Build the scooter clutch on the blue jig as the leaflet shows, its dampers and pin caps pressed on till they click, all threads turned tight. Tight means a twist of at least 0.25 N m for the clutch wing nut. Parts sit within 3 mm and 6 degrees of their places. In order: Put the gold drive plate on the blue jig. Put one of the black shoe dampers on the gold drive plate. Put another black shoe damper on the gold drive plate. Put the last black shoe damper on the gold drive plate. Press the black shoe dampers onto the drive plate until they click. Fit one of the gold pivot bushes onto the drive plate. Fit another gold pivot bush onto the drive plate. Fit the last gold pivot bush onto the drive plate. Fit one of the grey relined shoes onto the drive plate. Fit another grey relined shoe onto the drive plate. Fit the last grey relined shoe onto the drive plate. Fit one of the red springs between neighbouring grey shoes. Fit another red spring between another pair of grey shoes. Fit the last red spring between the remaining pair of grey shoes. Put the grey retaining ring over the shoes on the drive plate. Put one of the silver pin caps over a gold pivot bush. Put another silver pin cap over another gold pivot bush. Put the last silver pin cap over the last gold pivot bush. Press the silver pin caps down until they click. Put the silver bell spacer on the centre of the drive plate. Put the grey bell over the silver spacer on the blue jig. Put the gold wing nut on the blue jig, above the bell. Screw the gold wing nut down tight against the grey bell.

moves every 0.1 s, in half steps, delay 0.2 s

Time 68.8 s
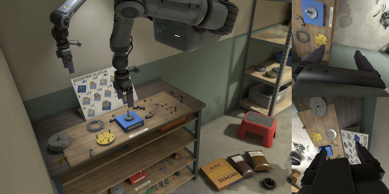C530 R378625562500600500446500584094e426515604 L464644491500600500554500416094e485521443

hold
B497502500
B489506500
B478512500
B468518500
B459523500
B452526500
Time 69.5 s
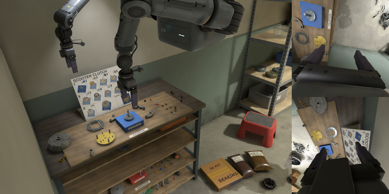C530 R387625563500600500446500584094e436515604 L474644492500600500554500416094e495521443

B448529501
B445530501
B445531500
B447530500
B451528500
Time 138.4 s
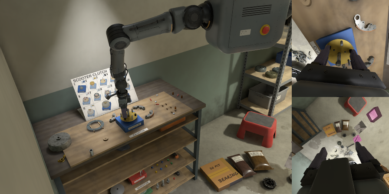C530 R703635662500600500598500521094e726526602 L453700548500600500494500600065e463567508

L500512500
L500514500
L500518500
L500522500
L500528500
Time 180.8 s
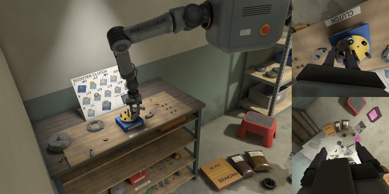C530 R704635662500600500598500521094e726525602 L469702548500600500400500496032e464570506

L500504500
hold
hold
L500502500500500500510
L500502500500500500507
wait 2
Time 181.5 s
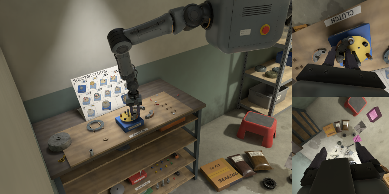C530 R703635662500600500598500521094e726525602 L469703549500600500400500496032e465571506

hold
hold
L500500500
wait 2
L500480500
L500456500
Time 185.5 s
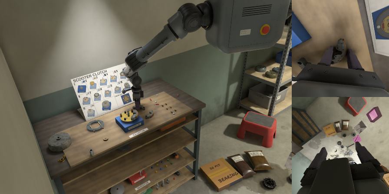C530 R703635662500600500598500521094e726525602 L471718593500600500505500600046e479606532

hold
L500500500500500500460
L500500500500500500468
hold
hold
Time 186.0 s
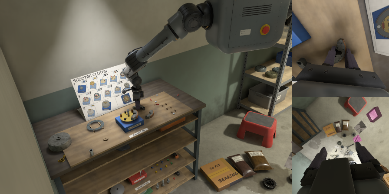C530 R703635662500600500598500521094e726525602 L471718593500600500505500600032e479606532

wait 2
L500480500
L496460496500498500500
L480444471500486500500
L468438440500472500500
L455440417500460500500
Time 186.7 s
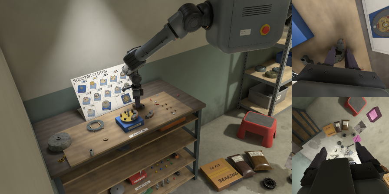C530 R704635662500600500598500521094e726525602 L469710591500600500500500600032e476602527

L450444407500452498500
L448448407500450498500
L452452411498452500500
L461462427498460500500
L471476448500468500500
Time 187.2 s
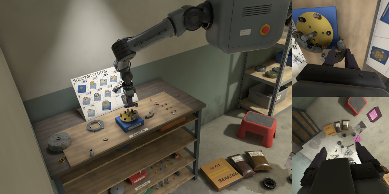C530 R703635662500600500598500521094e726525602 L457696566500600500458500591032e466579510

L482490467500480500500
L489500479
L495502488
L496500496
hold
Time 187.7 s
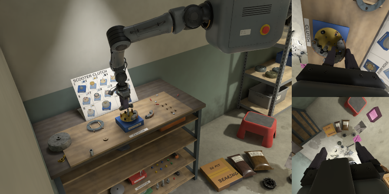C530 R704635662500600500598500521094e726525602 L452693557500600500445500583032e463568508

hold
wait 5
L500500500500502500500
L500502502500506500500
L500506502500506500500
L502508502
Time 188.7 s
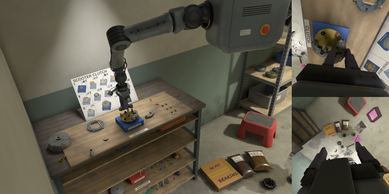C530 R704635662500600500598500521094e726525602 L452694557499600500447500585032e464569508

L502510500
L500510500
L498508500
L498508500
L500508500
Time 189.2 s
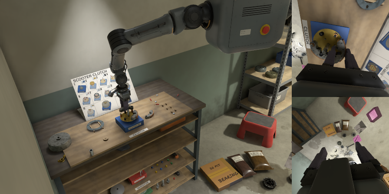C530 R704635662500600500598500521094e726525602 L452697558500600500448500585032e464573508

L500510500
L498510500
L500510500
L500508500
L500506500
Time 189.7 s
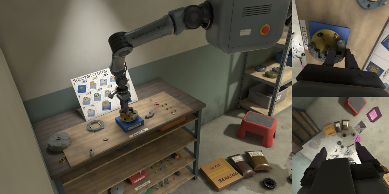C530 R704635662500600500598500521094e726525602 L452699558500600500448500585032e465576508

L500504500
L500504500500498500500
L500506500
L500506500
L500504500
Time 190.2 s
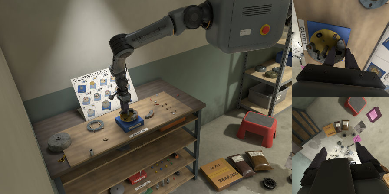C530 R704635662500600500598500521094e726525602 L452701558500600500447500585032e466578508

L498504500
L498504500
hold
hold
L500502500500500500510
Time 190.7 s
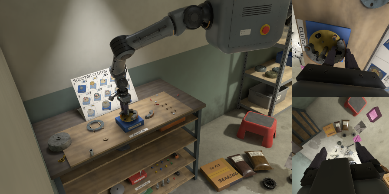C530 R703635662500600500598500521094e726525602 L452703558500600500447500585032e466580508

L500502500500500500507
hold
hold
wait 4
L502480500
L502456500
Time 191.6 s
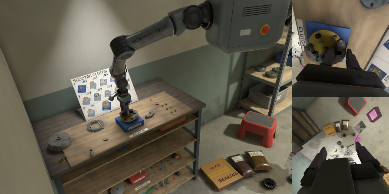C530 R704635662500600500598500521094e726525602 L452703558500600500447500585039e466580508

L500426500
L516416505500496500507
L553456515500476500500
L591512522500454498500
L609548525500446498500
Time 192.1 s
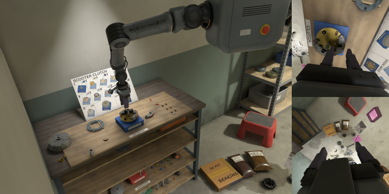C530 R703635662500600500598500521094e726525602 L454687559499600500444499583039e462562510

L602560529500448500500
L598564528500450500500
L595564526500452500500
L577554521500462500500
L553542515500472500500
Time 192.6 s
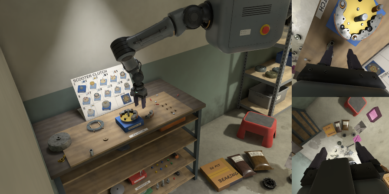C530 R704635662500600500598500521094e726525602 L484703566500600500410500543046e471590507

L530532508500486500500
L518524503
L508512503
hold
hold
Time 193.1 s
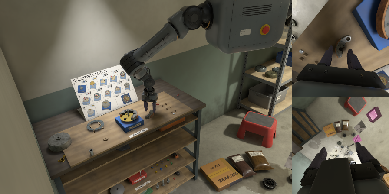C530 R704635662500600500598500521094e726525602 L493711568500600500405500531046e476601508

hold
hold
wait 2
L500516500500498500500
L500530500
L502532500
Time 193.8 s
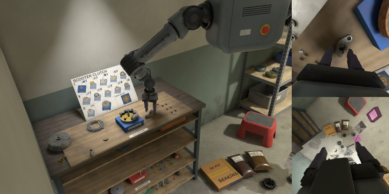C530 R703635662500600500598500521094e726525602 L493712569500600500405500530046e477601508

L500526500
L500516500
hold
hold
L498498500500500500460
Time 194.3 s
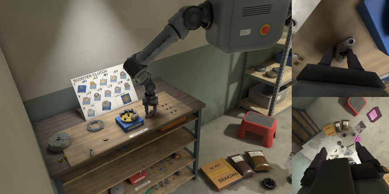C530 R703635662500600500598500521094e726525602 L493718569500600500405500530046e479605509

L500500500500500500460
L500500500500500500460
hold
hold
L500500500500500500468
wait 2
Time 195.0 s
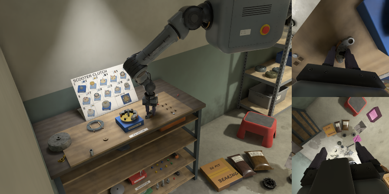C530 R703635662500600500598500521094e726525602 L493718569500600500405500530032e479605509

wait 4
L500480500
L500456500
L498426500
L496404498500502500500
L483398489500512500500
L467408476500526500500
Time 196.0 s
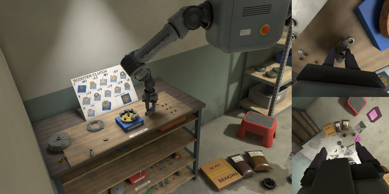C530 R704635662500600500598500521094e726525602 L493706569500600500405500530032e473595507

L454436465500552498500
L446464461498574500500
L441480456498584500500
L435486452500584500500
L429486447502584500500
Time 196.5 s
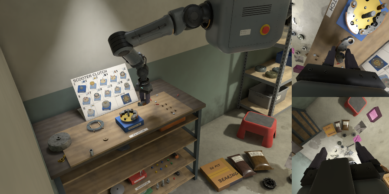C530 R704635662500600500598500521094e726525602 L481688559500600500434500575032e463567508

L429486447500584500500
L431488450500584500500
L435490452500584500500
L445494458500582500500
L456504467500576500500
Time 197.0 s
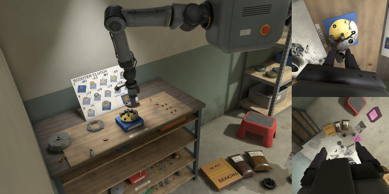C530 R704635662500600500598500521094e726525602 L464685546500600500500500600032e462545518

L464522472500550502500
L469536476500520502500
L483536485500506500500
L492526496
L498514500
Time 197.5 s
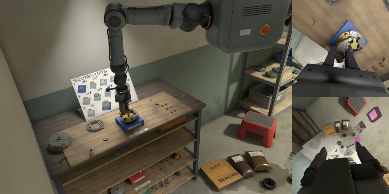C530 R704635662500600500598500521094e726525602 L453690538500600500545500589032e461550516

hold
hold
hold
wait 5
L498500500500502500500
L498502500500506500500
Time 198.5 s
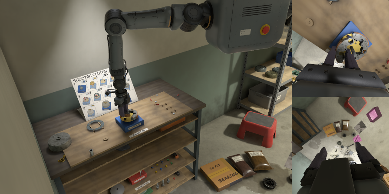C530 R704635662500600500598500521094e726525602 L453693538500600500545500589032e461552515

L498506498500506500500
L500508498
L500508500
L498508502
L498510502
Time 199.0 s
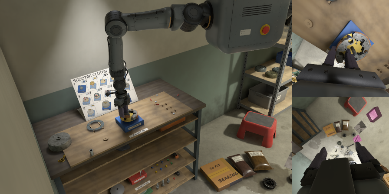C530 R704635662500600500598500521094e726525602 L453695538500600500548500588032e462555513

L500510500
L500508500
L500508502
L500508500
L500510500
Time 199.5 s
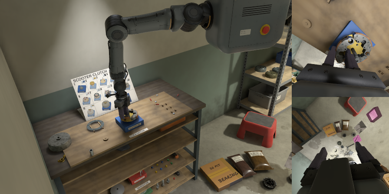C530 R704635662500600500598500521094e726525602 L452698538500600500548500588032e462559510

L500508500
L500506502
L500506502500498500500
L500506500
L500504500500498500500
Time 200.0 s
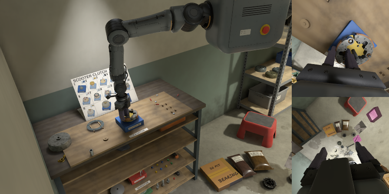C530 R704635662500600500598500521094e726525602 L453701538500600500548500588032e463562508

L500504500
L500506500
L500506500
L498504500
hold
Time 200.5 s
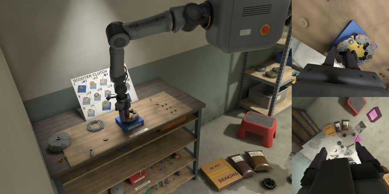C530 R704635662500600500598500521094e726525602 L453702538500600500547500588032e463565507

hold
hold
L502502500500500500510
L502502500500500500507
hold
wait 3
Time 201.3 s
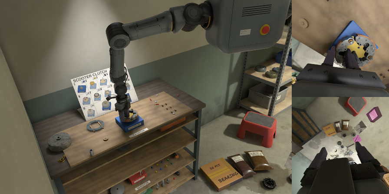C530 R704635662500600500598500521094e726525602 L453703538500600500547500588042e463566506

hold
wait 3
L498482500
L498460500
L498432502
L504414506500498500500
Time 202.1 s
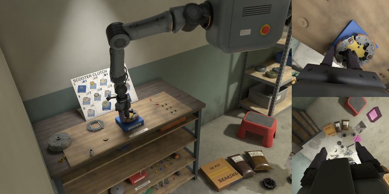C530 R704635662500600500598500521094e726525602 L453699538500600500547500588039e462559510

L516418531500492500500
L530438558500486500515
L541480575500480498500e500502506
L545514583500476498500e493560480
L540526569498478500500
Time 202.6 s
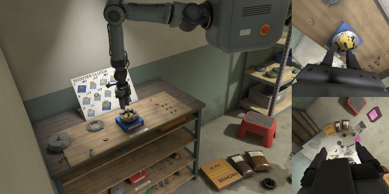C530 R703635662500600500598500521094e726525602 L457681547499600500540500592039e462541522

L523518548500486502500
L512512531500490500500e515610419
L514512529500490500500
L520514531500492500500
L518514533500492500500
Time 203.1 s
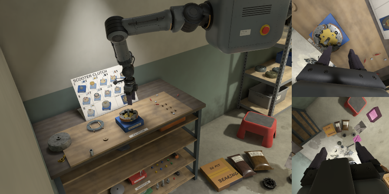C530 R703635662500600500598500521094e726526602 L464686562500600500524500597054e464569505

L521518543500488500500
L534528564500482500500
L547536585500476500500
L552540595500474500500
L552540597500474500500
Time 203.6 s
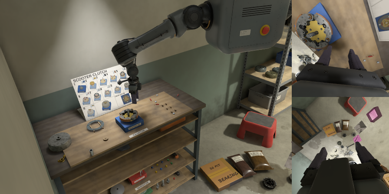C530 R703635662500600500598500521094e726526602 L472692575500600500512500599054e472594510

L550540597500474500500
L550540597500472502500
L548540593500468502500
L545538585500468500500
L534534564500480500500
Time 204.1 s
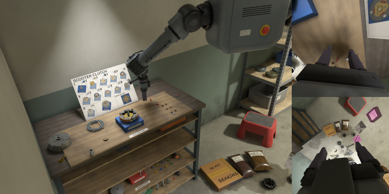C530 R704635662500600500598500521094e726526602 L487704604500600500482500598054e486614534

L523528546502492502500
L514522527
L507516514
hold
L500502500500500500500
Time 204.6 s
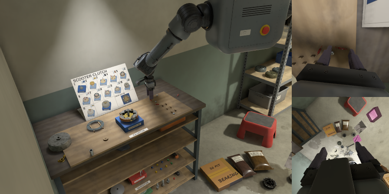C530 R704635662500600500598500521094e726526602 L493711616500600500473500596054e493618545

L500500500
hold
hold
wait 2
L500514500500498500500
L500526500500496500500
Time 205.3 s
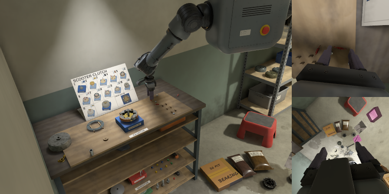C530 R704635662500600500598500521094e726526602 L493712616500600500473500596054e493618545

L502528500
L500522500
L500512500
hold
hold
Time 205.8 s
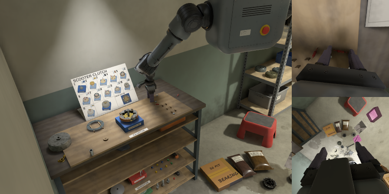C530 R704635662500600500598500521094e726526602 L494718616500600500471500596054e495619547

L500500500500500500496
hold
hold
hold
L500500500500500500496
hold
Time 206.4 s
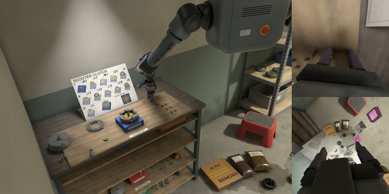C530 R704635662500600500598500521094e726526602 L494718616500600500471500596046e495619547

L500500500500500500496
hold
L500500500500500500496
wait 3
L500480500
L496460494500498500500
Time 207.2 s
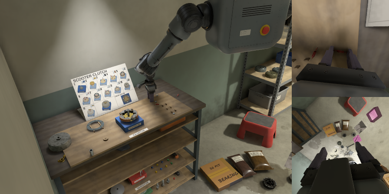C530 R704635662500600500598500521094e726526602 L494717616500600500471500596044e495619547

L480452467500488500500
L464454434500478498500
L454458409498468498500
L448464399498462500500e466478404
L445468394500460500500e468470400
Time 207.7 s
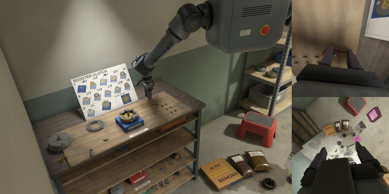C530 R703635662500600500598500521094e726526602 L486705601500600500454500589044e487615533

L445470392500460500500e468460402
L443468394500460500500e470452406
L444468396500460498500
L446472398500458498500
L450476405500456500500
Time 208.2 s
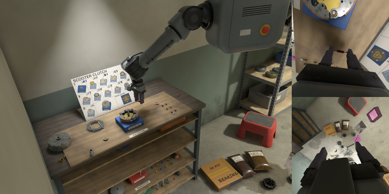C530 R704635662500600500598500521094e726526602 L472697575500600500426500568044e479604505

L459486421498466500500
L470498440498480500500
L480508463500492500500
L491516481
L496512494
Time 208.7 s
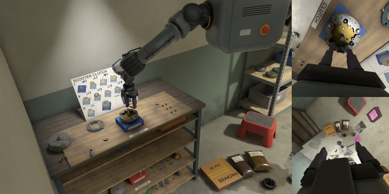C530 R703635662500600500598500521094e726526602 L462694555500600500411500546044e478594491

hold
hold
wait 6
L500502500
L500504500500498500500
L500506500
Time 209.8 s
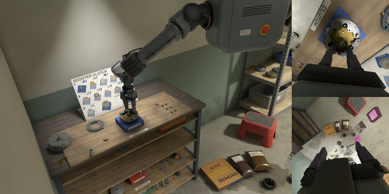C530 R704635662500600500598500521094e726525602 L461696555500600500411500546044e478595490

L500508500
L500508500
L500508500
L500508500
L500508500
